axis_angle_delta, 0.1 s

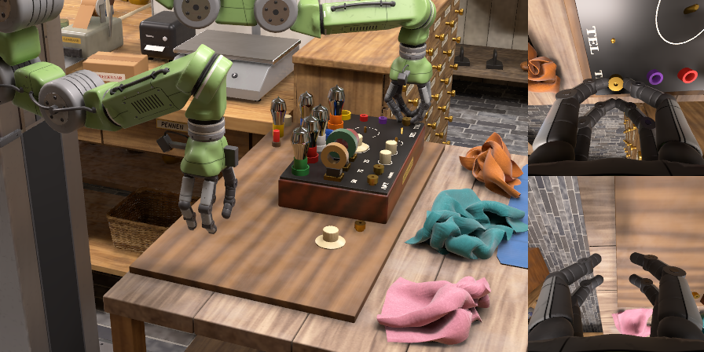R 472 -269 151, 0 0 -100, 0 100 0, 40, tips 18 -28 146, 18 28 146, -18 28 146, -18 -28 146. L 655 440 104, 0 7 -100, -100 6 0, 15, tips 18 15 146, 18 -16 146, -18 -5 146, -18 5 146. Base. Camera 1027 -1399 821, -34 84 -43, 93 37 0

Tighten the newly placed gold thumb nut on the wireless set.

right position: 0.0 0.0 0.0; gripper: 4.0; thumb: 0.0 0.0 0.0; index: 0.0 0.0 0.0; middle: 0.0 0.0 0.0; ring: 0.0 0.0 0.0
left position: 0.8 -0.3 0.0; rotation: 0.00 0.00 -1.00 28.4; gripper: 0.0; thumb: 0.0 -1.6 -0.8; index: 0.0 2.6 -1.3; middle: 0.0 2.7 -1.7; ring: 0.0 -2.6 -1.6
base: 0.0 0.0 0.0
